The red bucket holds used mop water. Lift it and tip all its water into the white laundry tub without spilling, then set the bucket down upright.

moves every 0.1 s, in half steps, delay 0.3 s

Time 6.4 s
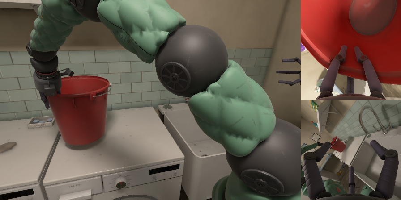C523 R660543453411507545546523586102e686478368 L402567404474591533597525507027e479483329

L504492495511500492500
L504492497512500494500
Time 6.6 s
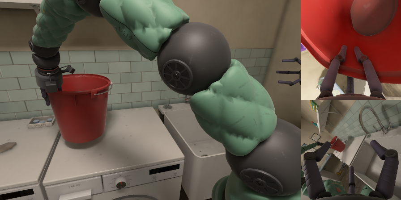C523 R660543453411507545546523586102e686478368 L403565404473590533596526508027e481481329

hold
hold
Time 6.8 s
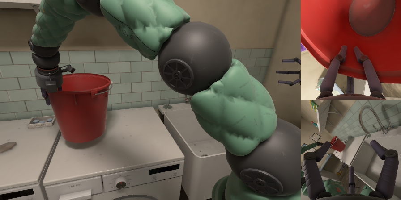C523 R660543453411507545546523586102e686478368 L403565404474591533597525508027e481481328

L505490498507500494500
hold
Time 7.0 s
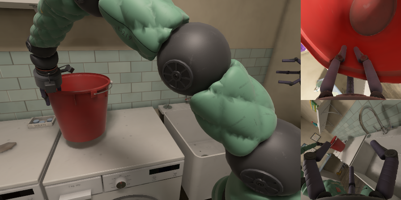C523 R660543453411507545546523586102e686478368 L403565404475590534597524508027e481481328

hold
L519490502508502497500
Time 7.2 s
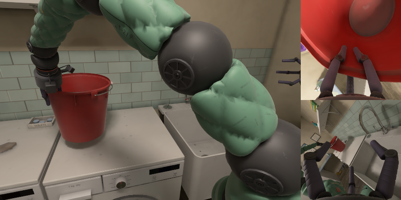C523 R660543453411507545546523586102e686478368 L403565404474590535596525508027e481481328

L536490508508504497500
L560488518506508496500
